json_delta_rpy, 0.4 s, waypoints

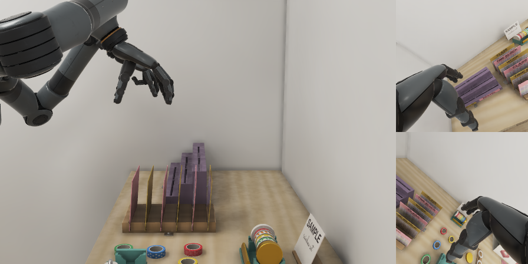R 505 -24 375, 0 0 -100, 100 0 0, 96, tips 17 -13 122, 29 106 123, 6 107 125, -18 107 121. L 472 381 347, 0 0 -100, -100 0 0, 96, tips 17 13 122, 29 -106 123, 6 -107 125, -13 -40 74. Camera 541 -1160 502, 8 98 -18, 100 -8 0

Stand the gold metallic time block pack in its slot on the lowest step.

{"right": {"position": {"x": 0.0, "y": 0.0, "z": 0.1}}, "left": {"position": {"x": 0.3, "y": -10.0, "z": -3.6}, "grip": 0.96, "thumb": {"thumb_x": 0.0, "thumb_y": -7.9, "thumb_z": 1.5}, "index": {"index_x": -1.0, "index_y": 8.0, "index_z": 1.0}, "middle": {"middle_x": 0.0, "middle_y": 8.5, "middle_z": 0.0}, "ring": {"ring_x": -0.1, "ring_y": -0.2, "ring_z": -7.2}}}
